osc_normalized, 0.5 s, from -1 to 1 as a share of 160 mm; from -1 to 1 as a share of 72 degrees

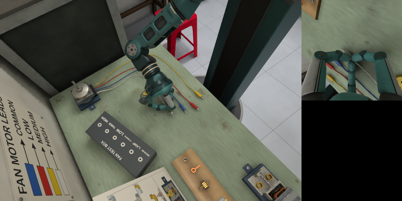R 353 114 9, -4 47 -88, 8 -88 -47, 6, tips 0 -13 134, 9 5 136, -10 6 135. Base. Camera 490 364 623, -14 -45 -88, -88 47 -10

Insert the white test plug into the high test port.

[-0.001, -0.001, 0.134, 0.000, 0.000, 0.000, 0.97, 0.000, 0.000, 0.000, 0.000, 0.000, 0.000, 0.000, 0.000, 0.000, 0.000, 0.000, 0.000]
